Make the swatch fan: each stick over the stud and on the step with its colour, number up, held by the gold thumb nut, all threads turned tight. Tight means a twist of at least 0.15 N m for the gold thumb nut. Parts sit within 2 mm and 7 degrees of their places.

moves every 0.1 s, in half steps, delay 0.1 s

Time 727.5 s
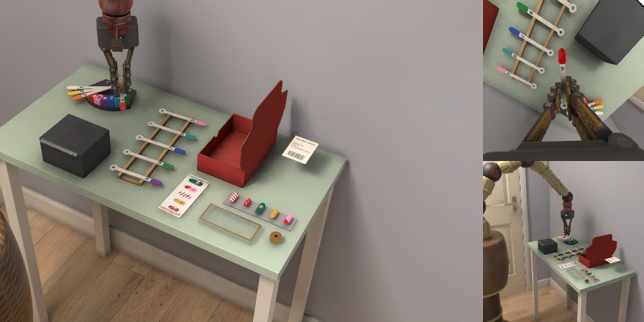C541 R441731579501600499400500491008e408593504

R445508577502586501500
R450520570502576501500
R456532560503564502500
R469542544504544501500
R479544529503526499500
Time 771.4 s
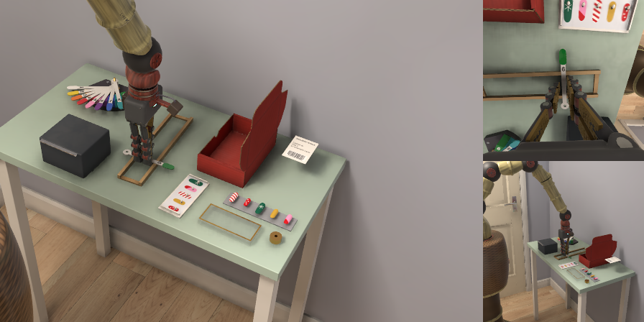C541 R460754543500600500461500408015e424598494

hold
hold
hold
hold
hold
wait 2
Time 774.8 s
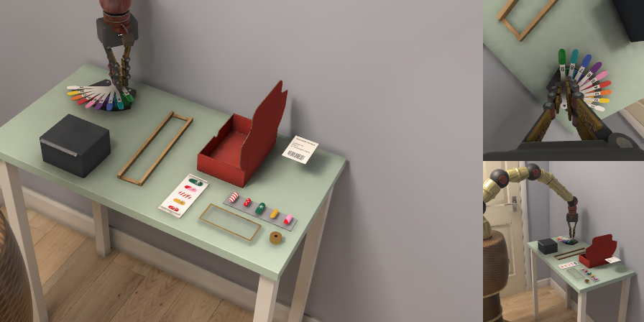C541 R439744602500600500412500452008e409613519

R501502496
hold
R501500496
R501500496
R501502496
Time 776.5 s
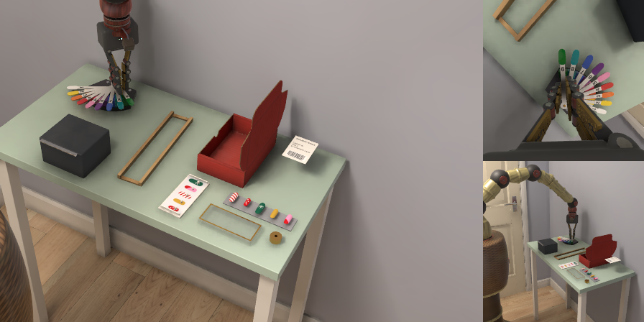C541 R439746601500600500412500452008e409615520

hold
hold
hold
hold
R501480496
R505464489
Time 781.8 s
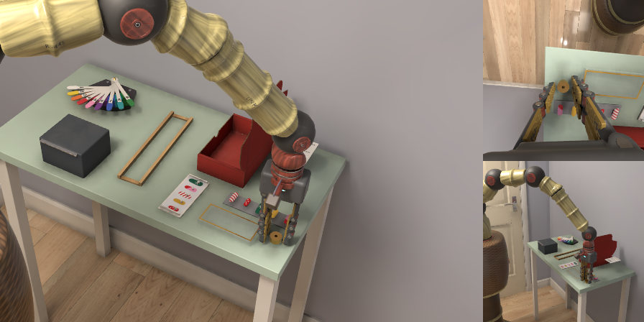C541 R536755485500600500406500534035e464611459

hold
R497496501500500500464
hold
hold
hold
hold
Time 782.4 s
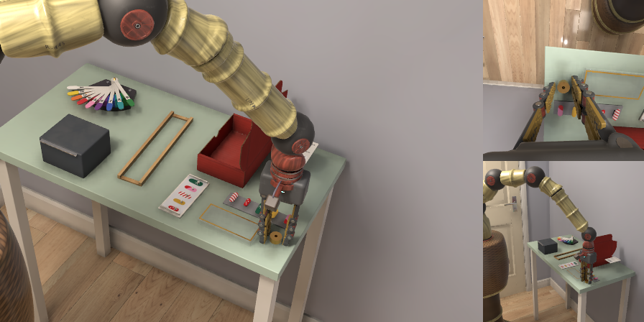C541 R536755485500600500406500534033e464612459

hold
hold
hold
hold
hold
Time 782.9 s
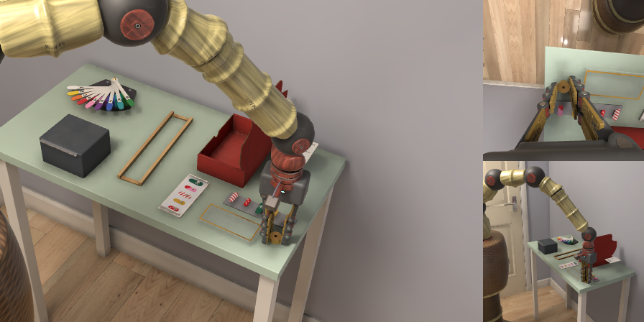C541 R536755485500600500406500534024e464612459

hold
hold
R496480499
R491462503
R473444516498498499500
R446438527500494500500
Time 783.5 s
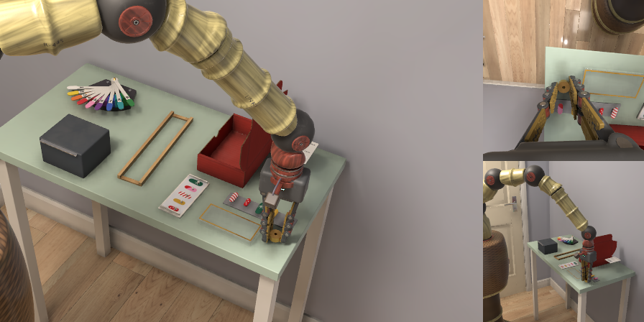C541 R535752485500600501406500534023e463609458

R419440543500484500500
R400448554499474502500
R391460565499464502500
R394464571499456502500
R398472579501454503500
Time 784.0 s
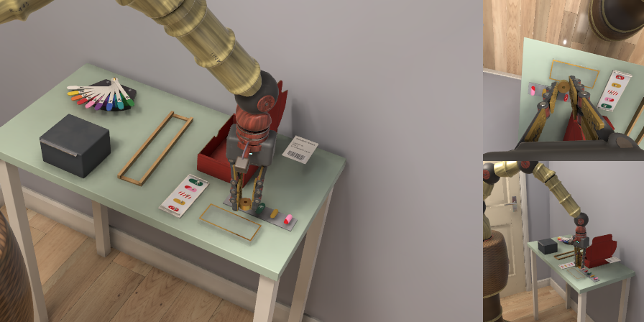C541 R516739496501600500402501518023e449594463

R404476588502454501500
R410480594502454501500
R414482599499452502500
R418482604499452502500
R421484606502454501500
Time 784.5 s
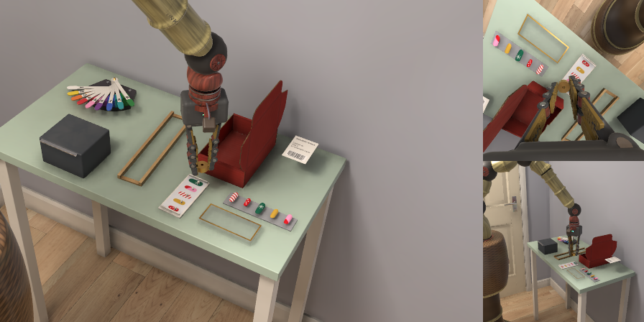C541 R492734518501600500403501478023e435587474

R424486608502462501500
R429488609502472501500
R431490613502484501500
R431490613
R432490611
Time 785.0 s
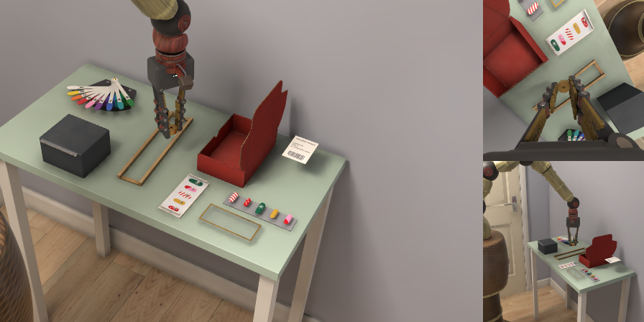C541 R474731546501600499413500450023e425588488

R432490611
R432492611
R432494608
R433494609
R433498609
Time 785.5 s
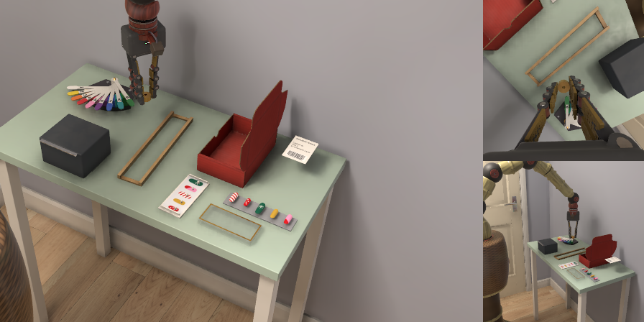C541 R456730575501600499413500450023e416595502

R433502607
R433508602
R440514592
R448518580
R461526560
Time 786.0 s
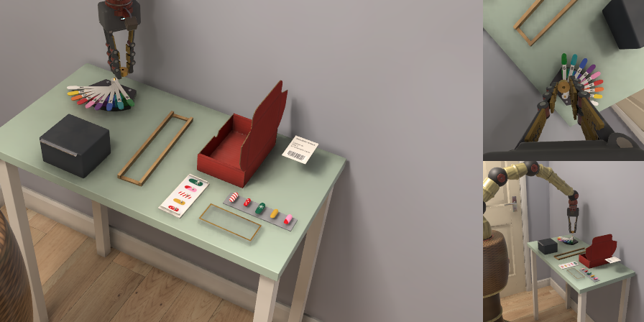C541 R439732602501600499413500450023e408608517

R471532541
R485532519
R494524506
R501510498
R501502496
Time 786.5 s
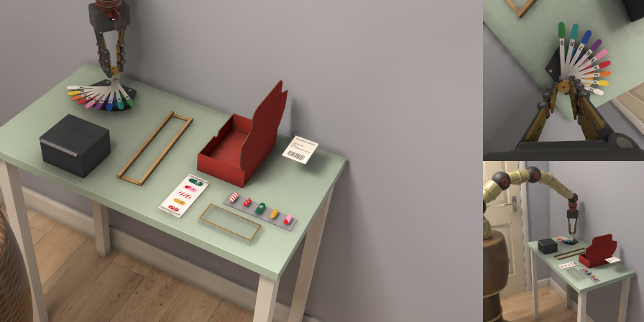C541 R432740613500600500413500450023e405618524

hold
hold
hold
hold
R502496497
R503494495
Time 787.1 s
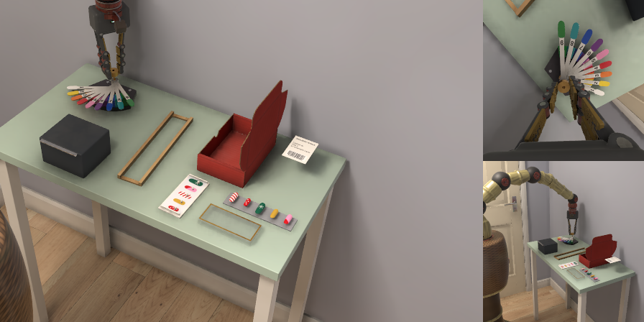C541 R432741612500600500413500450023e405619524

R503494495
hold
R501496496
hold
R499498497
hold
R498500499
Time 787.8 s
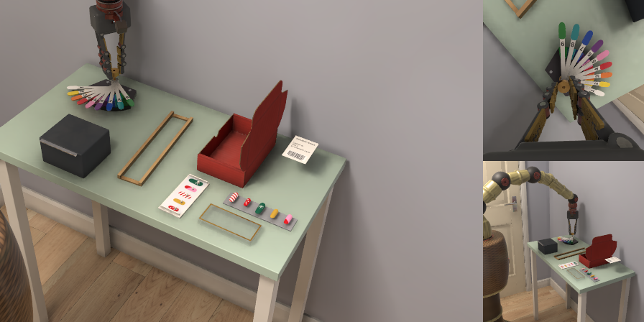C541 R433741612500600500413500450023e405619524

R501500498
R499502497
R501502496
R499500497
R501500496
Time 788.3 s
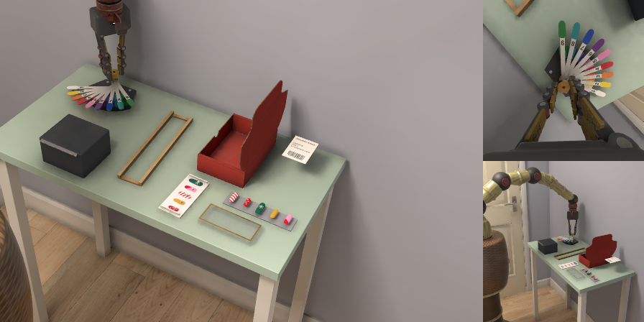C541 R433743612500600500413500450023e405620524

R499500497
R501502496
R499500497
R499500497
R499500497
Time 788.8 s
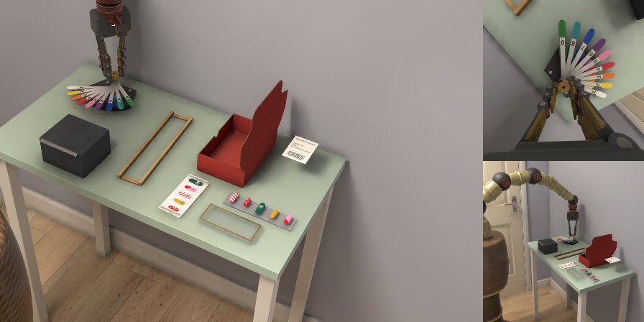C541 R433744612500600500413500450023e405620524

hold
hold
R501498496502546501500
R501498496502594501500
R501498496502618501500
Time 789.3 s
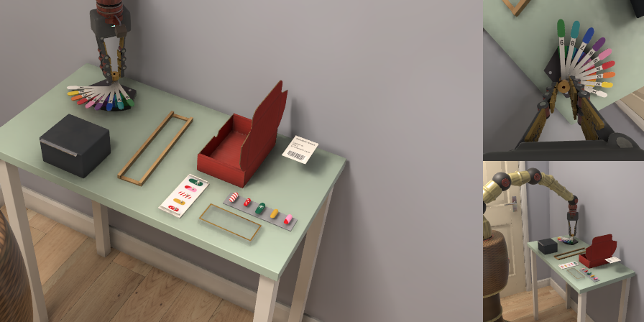C541 R433744612500600500409500459023e406621525

R501498496500618500500
R499498497502618501500
R499498497502620501500
R499498497502620501500
R499498497502620501500
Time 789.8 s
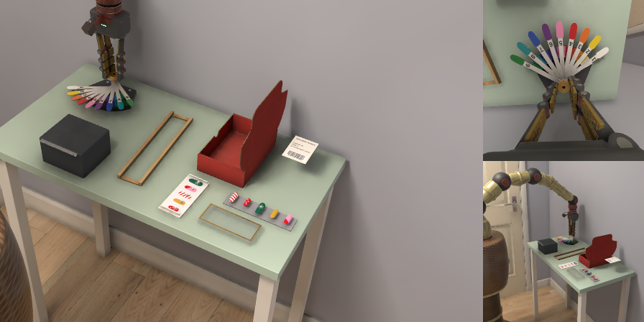C541 R433744612501600500418501558023e405621525

R499498497502620501500
R499498497502620501500
R499498497502620501500
R499498497503618502500
R499498497504618501500
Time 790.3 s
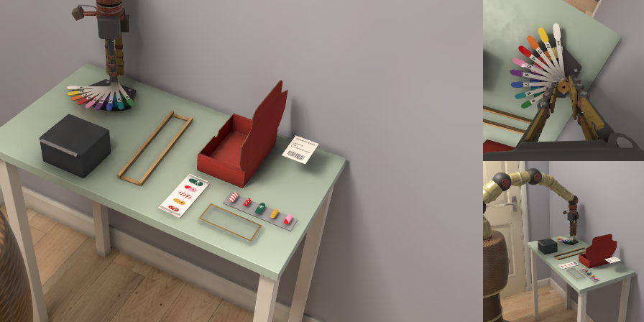C541 R433744612500600499510501600023e405621525

R499498497503616499512
R501498498500596500500
R501498498502568501500
R501498498503536499500
R499494497501506498500
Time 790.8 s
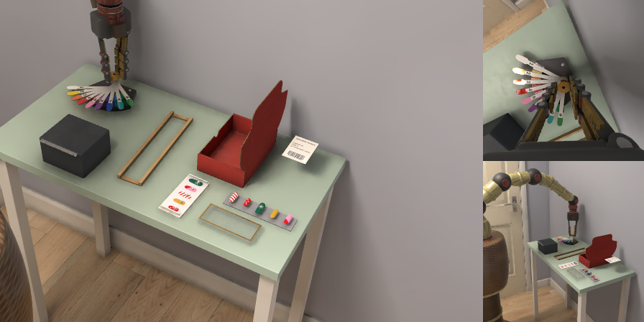C541 R433745612499600499583501556029e406622525

R498494496500456500500
R499496497500410500500
R501496498500386500500
R502496497500382500500
R501496496500380500500
